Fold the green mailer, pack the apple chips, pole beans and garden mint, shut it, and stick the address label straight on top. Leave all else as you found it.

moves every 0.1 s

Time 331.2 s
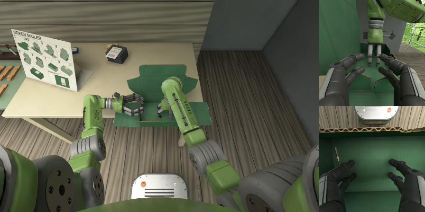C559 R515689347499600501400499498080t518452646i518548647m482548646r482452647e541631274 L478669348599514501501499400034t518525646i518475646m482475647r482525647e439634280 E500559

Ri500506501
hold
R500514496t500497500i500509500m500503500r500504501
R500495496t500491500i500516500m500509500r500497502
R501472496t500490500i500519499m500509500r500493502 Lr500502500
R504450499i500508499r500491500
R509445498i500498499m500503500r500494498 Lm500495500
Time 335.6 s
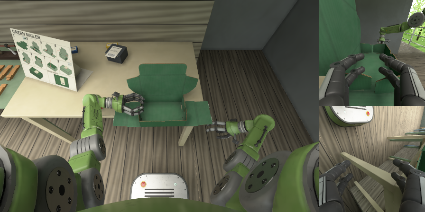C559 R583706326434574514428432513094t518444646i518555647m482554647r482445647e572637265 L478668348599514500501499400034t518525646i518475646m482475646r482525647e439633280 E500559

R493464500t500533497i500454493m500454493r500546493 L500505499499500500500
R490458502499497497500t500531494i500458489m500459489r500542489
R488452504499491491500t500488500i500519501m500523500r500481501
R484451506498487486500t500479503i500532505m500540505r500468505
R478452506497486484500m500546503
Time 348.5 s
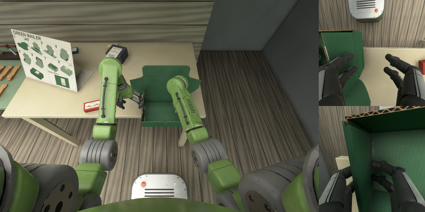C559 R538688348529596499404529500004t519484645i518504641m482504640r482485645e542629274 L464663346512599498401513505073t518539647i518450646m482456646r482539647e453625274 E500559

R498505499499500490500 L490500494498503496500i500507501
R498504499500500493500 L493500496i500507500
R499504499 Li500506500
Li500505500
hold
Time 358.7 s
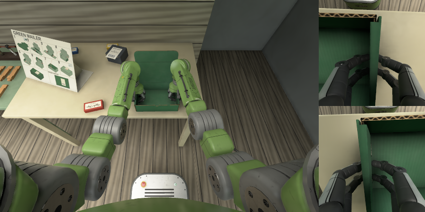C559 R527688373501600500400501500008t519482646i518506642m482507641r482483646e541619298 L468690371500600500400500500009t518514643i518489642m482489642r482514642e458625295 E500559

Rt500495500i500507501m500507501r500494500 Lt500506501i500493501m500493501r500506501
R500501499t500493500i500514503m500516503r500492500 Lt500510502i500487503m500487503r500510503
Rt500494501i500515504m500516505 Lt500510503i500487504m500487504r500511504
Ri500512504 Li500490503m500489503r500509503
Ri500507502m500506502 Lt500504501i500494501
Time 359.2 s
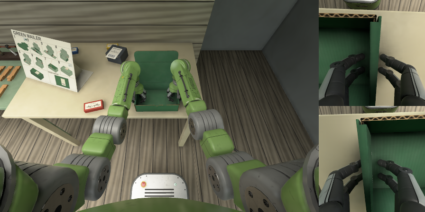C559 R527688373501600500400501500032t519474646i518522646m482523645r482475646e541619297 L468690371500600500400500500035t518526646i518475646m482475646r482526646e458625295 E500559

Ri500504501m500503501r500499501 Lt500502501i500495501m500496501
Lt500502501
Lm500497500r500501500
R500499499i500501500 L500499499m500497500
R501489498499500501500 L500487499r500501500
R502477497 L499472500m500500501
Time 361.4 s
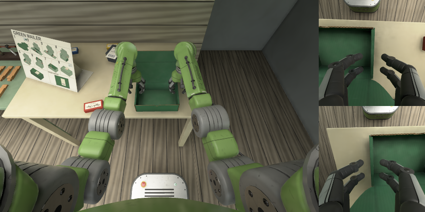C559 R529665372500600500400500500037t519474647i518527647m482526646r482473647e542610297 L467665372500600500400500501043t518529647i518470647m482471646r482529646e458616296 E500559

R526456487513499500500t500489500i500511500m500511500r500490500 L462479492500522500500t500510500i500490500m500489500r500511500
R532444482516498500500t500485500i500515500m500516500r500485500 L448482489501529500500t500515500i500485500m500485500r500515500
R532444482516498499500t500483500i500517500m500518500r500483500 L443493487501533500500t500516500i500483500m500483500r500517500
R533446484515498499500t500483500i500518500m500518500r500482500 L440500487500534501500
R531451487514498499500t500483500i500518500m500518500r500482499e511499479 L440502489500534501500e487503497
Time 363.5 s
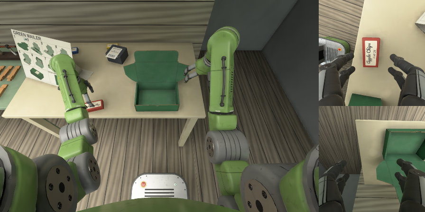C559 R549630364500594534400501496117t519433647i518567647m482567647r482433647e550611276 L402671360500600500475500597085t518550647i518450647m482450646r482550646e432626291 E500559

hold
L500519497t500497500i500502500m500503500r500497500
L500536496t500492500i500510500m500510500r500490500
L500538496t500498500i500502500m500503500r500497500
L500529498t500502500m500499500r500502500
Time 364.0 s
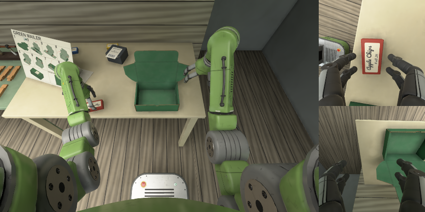C559 R549630364500594534400501496117t519433647i518567647m482567647r482433647e550611276 L402682359500600500475500597074t518545647i518455647m482456647r482544646e432629289 E500559

L500523499t500503500m500496500r500504500
L500519499t501500500i500503500m500504500r500496500
L501512499t500495500i500505500r500495500
Lm500505500r500495500
Lt500496500i500505500m500505500r500495500
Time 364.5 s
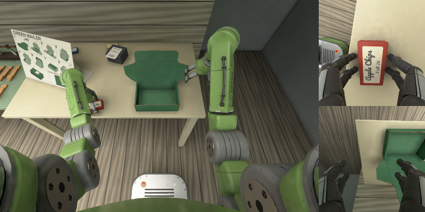C559 R549630364500594534400501496117t519433647i518567647m482567647r482433647e550611276 L402690359500600500475500597072t518544647i518456647m482458647r482543647e433631288 E500559

Lt500496500i500505500m500505500r500495500
Lt500496500i500505500m500505500r500495500
Lt500495500i500505500m500505500r500495500
Lt500495500i500505500m500505500r500495500
Lt500495500i500505500m500505500r500495500
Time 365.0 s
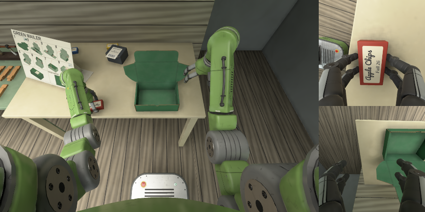C559 R549630364500594534400501496117t519433647i518567647m482567647r482433647e550611276 L402690359500600500475500597060t518537647i518461647m482464647r482536647e433632288 E500559

Lt500495500i500505500m500501500r500501500
Lt500499500i500505500m500499500r500501500
Lt500499500i500501500m500501500r500499500
Lt500493499i500509499m500510499r500490499
Lt500487497i500517496m500519496r500481496
Lt500483495i500524494m500524494r500476494
Lt500484496
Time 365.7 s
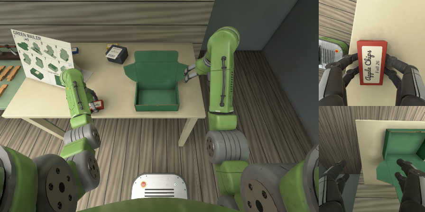C559 R549630364500594534400501496117t519433647i518567647m482567647r482433647e550611276 L403690359500600500475500597051t518533646i518466646m482466646r482533646e433632288 E500559

Li500522495m500523494r500479495
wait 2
L500473499
L501446500500499500500
L505433501500497500500
L514439501499495500500
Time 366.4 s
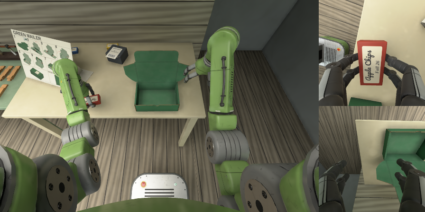C559 R549630364500594534400501496117t519433647i518567647m482567647r482433647e551611276 L403672359500600501473499596051t518533646i518466646m482467646r482533646e433627289 E500559

L533456504499487500500
L552474507499480499500
L563490508499475499500
L567497509499474499500
L568500509499474499500
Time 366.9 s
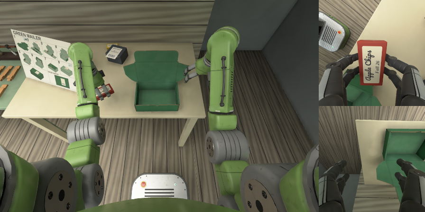C559 R549630364500594534400501496117t519433647i518567647m482567647r482433647e550611276 L429659363499600500441499581050t518533646i518466646m482467646r482533646e443619290 E500559

L567500509500474499500
L566501509500473499500
L566501509500473499500
L566500509500474499500
L567499509500474499500
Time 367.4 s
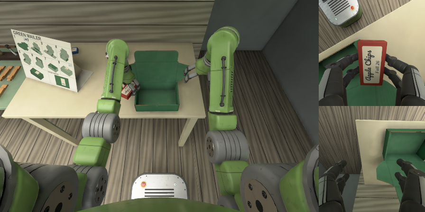C559 R549630364500594534400502496117t519433647i518567647m482567647r482433647e550611276 L464659368499600500410499545050t518533646i518466646m482467646r482533646e457613293 E500559

L566500509500474499500
L565502509500474499500
L559510508501476499500
L550517507501480499500
L530514503501488499500
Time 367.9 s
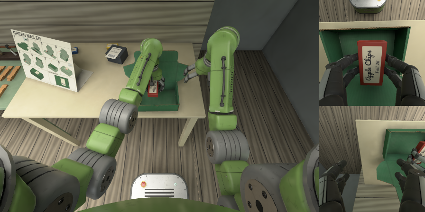C559 R549630364500594534400501496117t519433647i518567647m482567647r482433647e550611276 L495663373499600499400499502050t518533646i518466646m482467646r482533646e471607300 E500559

hold
hold
L498500499
L499503500
L499521500
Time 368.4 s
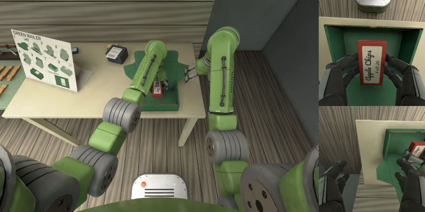C559 R549630364500594534400501496117t519433647i518567647m482567647r482433647e550611276 L498665373500600500400500498050t518533646i518466646m482467646r482533646e472607301 E500559

L498539499
L498543498
L499537499
L500528499
L500521499
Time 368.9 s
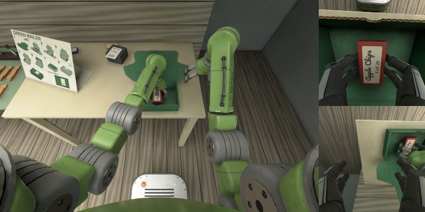C559 R549630364500594534400501496117t519433647i518567647m482567647r482433647e550611276 L498683373500600500400500498050t518533646i518466646m482467646r482533646e472614301 E500559

L500517499
L499515499
L499509499
hold
hold
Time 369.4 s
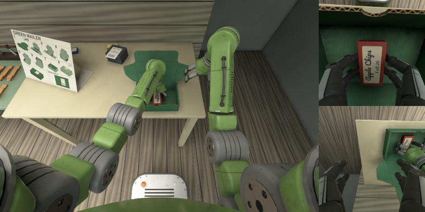C559 R549630364500594534400501496117t519433647i518567647m482567647r482433647e550611276 L498689373500600500400500499050t518533646i518466646m482467646r482533646e472615301 E500559

hold
hold
hold
L499500499
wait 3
Lt500493499i500511498m500511498r500489498
Lt500501500i500501500m500501500r500499500
Li500499500m500499500r500501500
Lt500501500i500499500m500499500r500501500
Lt500501500i500498500m500498500r500501500
Lt500502500i500498500m500498500r500502500
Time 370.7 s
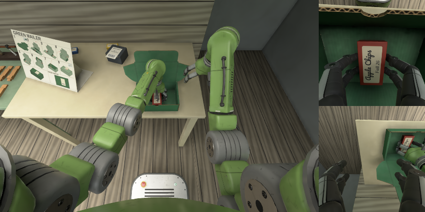C559 R549630364500594534400501496117t519433647i518567647m482567647r482433647e550611276 L498689373500600500400500499057t518536647i518463646m482463646r482536647e472616301 E500559

Lt500509500i500492500m500492500r500509500
Li500492500m500492500
Li500494500
hold
hold
hold
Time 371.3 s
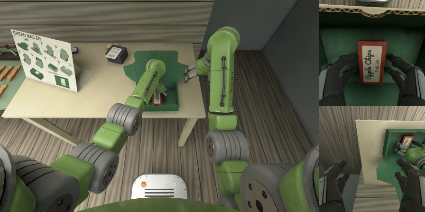C559 R549630364500594534400501496117t519433647i518567647m482567647r482433647e550611276 L498689373500600500400500499073t518544647i518456646m482456646r482544647e472615301 E500559

L500489499
L500467499
L500451498
L499445497
L500449488
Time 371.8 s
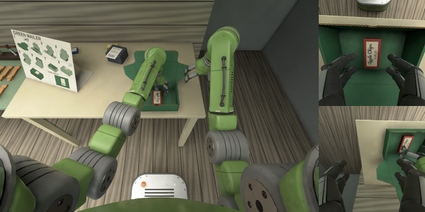C559 R549630364500594534400501496117t519433647i518567647m482567647r482433647e550611276 L498668372500600501400500498073t518544647i518456646m482456646r482544646e471610299 E500559

L500456475
L488463472501500500500t500506500i500495500m500495500r500506500
L466466483506498500500t500511500i500489500m500489500r500511500
L449468493509497500500t500515500i500485500m500485500r500515500e476505476
Re500499501 L444469497510497500500t500512500i500488500m500488500r500512500e476507479
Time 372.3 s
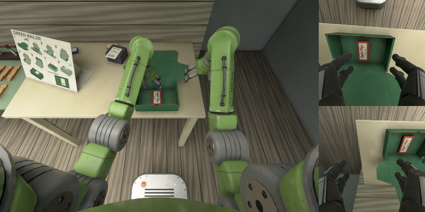C559 R549630364500594534400501496117t519433647i518567647m482567647r482433647e550611277 L483648364501599512400502496099t518558647i518443647m482443647r482557647e464609287 E500559

Re500498500 L443469497511497500500i500493500m500493500e478505481
Re500497500 L444468497511496500500t500502500e479503482
L444468497511496500500
L444468497511496501500
L456476497509497501500
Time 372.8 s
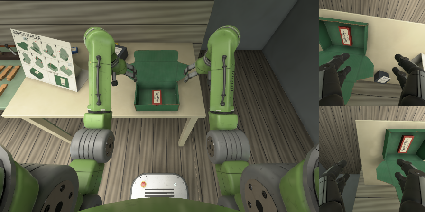C559 R549630364500594534400501496117t519433647i518567647m482567647r482433647e550610276 L455631364500595532401504490107t518561647i518439647m482439647r482561647e454610277 E500559

L478489498
hold
hold
hold
hold
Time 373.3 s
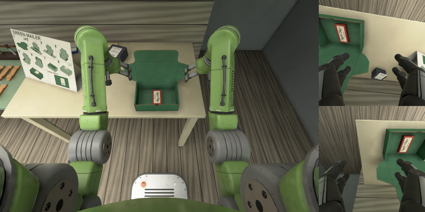C559 R549630364500594534400501496117t519433647i518567647m482567647r482433647e550610276 L452630364500594534401503490107t518561647i518439647m482439647r482561647e452610276 E500559

L499500499
R500496499e500497502 L499496499e500496500
R500489499e500492502 L500489499e500491500
R500484499e500486502 L501484499e500486501
R500484499e500484501 L500485499e500485500
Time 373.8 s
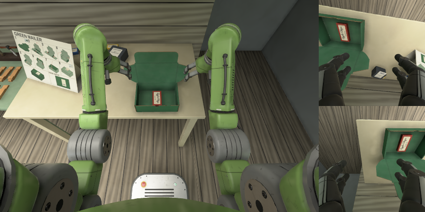C559 R549628364500594534400501496117t519433647i518567647m482567647r482433647e550610277 L452628364500594534401503490107t518561647i518439647m482439647r482561647e452610276 E500559

R500486499e500485500 L500486499e500485499
R500487499e500485500 L500486499e500486500
R500487499e500486500 L500486499e500486500
R500487499e500486500 L500488499e500487499
R500487499e500486500 L500488499e500487499
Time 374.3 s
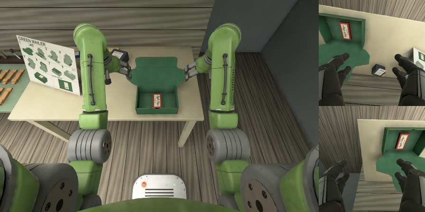C559 R549628364500594534400501496117t519433647i518567647m482567647r482433647e550610277 L452628364500594534401503490107t518561647i518439647m482439647r482561647e452610277 E500559

R500487499e500486500 L500487499e500486499
R500486499e500485500 L500485499e500485500
R500486499e500485500 L500486499e500486500
R500487499e500486500 L500487499e500486499
R500487499e500486500 L500487499e500486499
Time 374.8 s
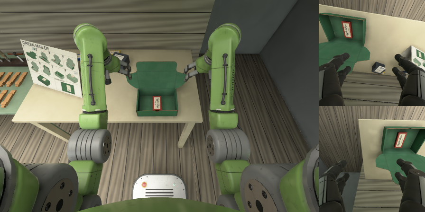C559 R549628364500594534400501496117t519433647i518567647m482567647r482433647e550610277 L452628364500594534401503490107t518561647i518439647m482439647r482561647e452610277 E500559

R500486499e500486500 L500486499e500486499
R500487498e500486500 L500487499e500487500
R500488498e500487500 L500488499e500487499
R500489499e500487500 L500488499e500487499
R500489499e500487500 L500489499e500488499
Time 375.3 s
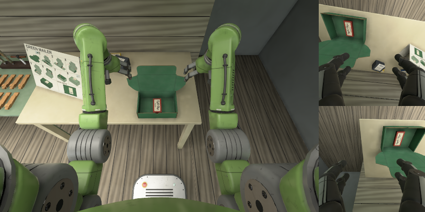C559 R549628364500594534400501496117t519433647i518567647m482567647r482433647e550610277 L452628364500594534401503490107t518561647i518439647m482439647r482561647e452610277 E500559

R500493499e500490499 L500494499e500491498
hold
hold
hold
hold
hold
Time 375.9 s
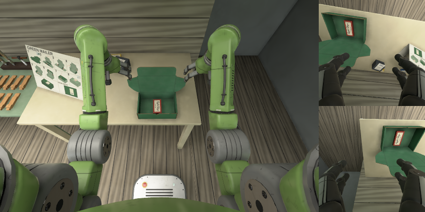C559 R549629364500594534400501496117t519433647i518567647m482567647r482433647e550610276 L452629364500594534401503490107t518561647i518439647m482439647r482561647e452610276 E500559

B502501500
B507505500
B513509501
B518513501
B524517501
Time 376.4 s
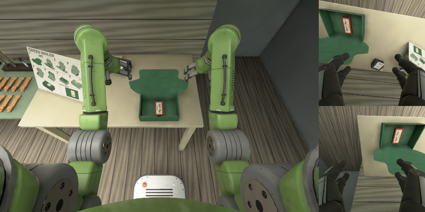C559 R549629364500594534400501496117t519433647i518567647m482567647r482433647e551610276 L451629364499594534401503490107t518561647i518439647m482439647r482561647e452610276 E500559

B529521501
B534524501
B539528501
B543531502
B546533502
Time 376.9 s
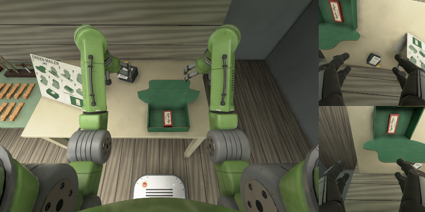C559 R549629364500594534400501496117t519433647i518567647m482567647r482433647e552610274 L451629364500594534401503490107t518561647i518439647m482439647r482561647e453610274 E500559

B550535502
B553538502
B556540502
B557541502
B558542502
